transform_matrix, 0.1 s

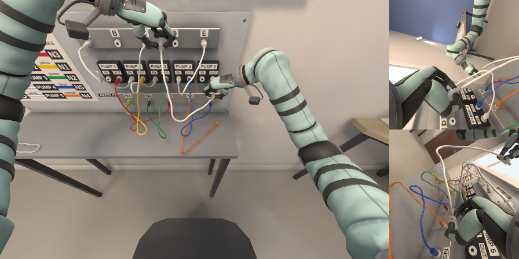R 549 -65 1071, 36 18 -92, 13 96 24, 3, tips 15 27 90, 15 49 92, 6 37 53. L 510 81 1248, 48 -15 -87, -1 99 -17, 4, tips 12 -27 90, 15 -49 93, 6 -38 53. Base. Head 0 43. Camera 141 0 1367, 64 0 -77, 0 -100 0
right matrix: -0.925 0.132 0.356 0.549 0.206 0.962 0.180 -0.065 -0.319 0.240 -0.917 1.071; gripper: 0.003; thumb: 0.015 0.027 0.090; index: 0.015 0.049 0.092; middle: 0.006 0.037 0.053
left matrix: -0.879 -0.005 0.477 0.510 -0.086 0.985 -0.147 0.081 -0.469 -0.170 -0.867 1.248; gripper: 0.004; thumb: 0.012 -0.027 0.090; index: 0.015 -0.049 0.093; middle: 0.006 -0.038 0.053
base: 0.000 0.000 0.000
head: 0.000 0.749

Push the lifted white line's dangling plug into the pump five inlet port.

right matrix: -0.886 0.028 0.464 0.595 0.144 0.965 0.218 -0.056 -0.442 0.260 -0.859 1.073; gripper: 0.000; thumb: 0.017 0.040 0.084; index: 0.018 0.037 0.085; middle: 0.006 0.037 0.054
left matrix: -0.879 -0.007 0.476 0.513 -0.089 0.985 -0.150 0.080 -0.468 -0.174 -0.866 1.247; gripper: 0.000; thumb: 0.013 -0.034 0.087; index: 0.016 -0.043 0.089; middle: 0.006 -0.038 0.052
